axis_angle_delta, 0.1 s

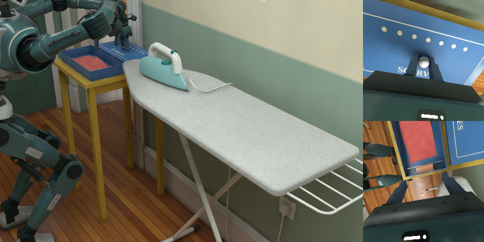R 401 -145 162, 0 34 -94, 100 0 1, 88. L 602 54 56, 10 0 -100, 1 -100 0, 27. Base. Camera -471 -1943 809, 52 72 -46, 81 -58 0

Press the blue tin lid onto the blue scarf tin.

right position: 0.0 0.0 0.0
left position: -1.2 0.0 3.5; rotation: 0.08 -0.68 0.73 0.1; gripper: 0.0
base: 0.0 0.0 0.0
